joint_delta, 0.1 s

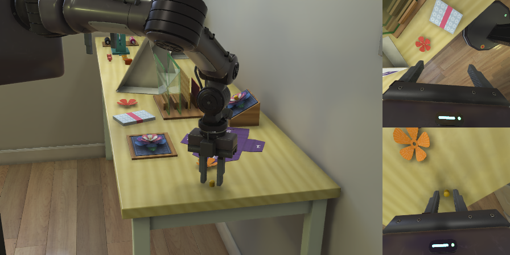R joints 96 68 -125 108 -61 -7 91, 395 -343 20, 0 0 -100, 59 -80 0, 31. L joints 140 64 -133 124 -82 18 76, 389 291 230, 0 0 -100, -93 -38 0, 102. Torso joints 739. Base. Camera -244 -1236 577, 51 78 -36, 84 -54 1

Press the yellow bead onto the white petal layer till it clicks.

R500500500500500500500469 B500500500
